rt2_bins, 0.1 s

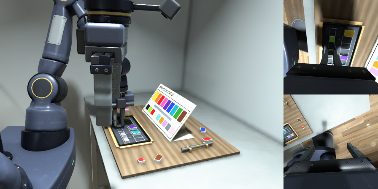R 340 -200 287, 0 0 -100, 0 -100 0, 110. L 312 229 42, 0 0 -100, 94 33 0, 15. Base. Camera 385 -518 406, 2 95 -31, 100 -1 4

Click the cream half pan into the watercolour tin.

0 128 128 128 128 128 128 0 128 128 126 128 128 128 255 128 128 128
